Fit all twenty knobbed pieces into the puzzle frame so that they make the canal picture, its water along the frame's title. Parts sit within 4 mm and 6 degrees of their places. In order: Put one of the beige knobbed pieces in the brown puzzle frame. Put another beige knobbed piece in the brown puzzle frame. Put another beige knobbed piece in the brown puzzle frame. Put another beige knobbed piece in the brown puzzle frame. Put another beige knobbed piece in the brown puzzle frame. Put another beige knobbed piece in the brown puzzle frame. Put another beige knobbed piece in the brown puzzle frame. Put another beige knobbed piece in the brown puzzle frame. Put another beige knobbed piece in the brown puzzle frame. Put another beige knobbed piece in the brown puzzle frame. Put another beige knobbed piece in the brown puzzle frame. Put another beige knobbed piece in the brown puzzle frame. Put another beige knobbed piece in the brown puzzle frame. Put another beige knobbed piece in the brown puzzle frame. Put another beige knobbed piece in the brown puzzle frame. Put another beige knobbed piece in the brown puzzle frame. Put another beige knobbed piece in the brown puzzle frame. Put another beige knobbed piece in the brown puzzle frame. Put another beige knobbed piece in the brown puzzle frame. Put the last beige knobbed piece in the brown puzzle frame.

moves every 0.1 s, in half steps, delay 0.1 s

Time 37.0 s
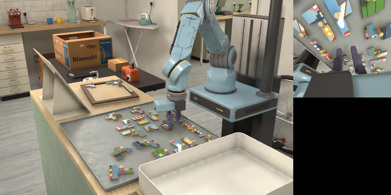C521 R525619495500600500406500467021e551524560

R524524439500472500500
R514530461498476500500
R509528478498480500500
R505522491500488500500
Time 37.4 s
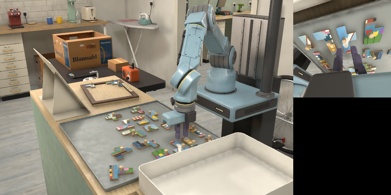C521 R529624483500600500414500449021e552534551

R500514498
R498510500
hold
hold
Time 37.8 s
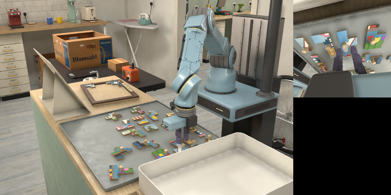C521 R529627482500600500416500446021e551537550

hold
R500510502500498500500
R500520502
R500524500
R500522500
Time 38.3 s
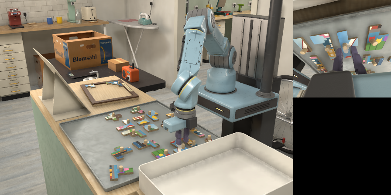C521 R529629482500600500416500446021e551537549

R500516500
R498510500
hold
hold
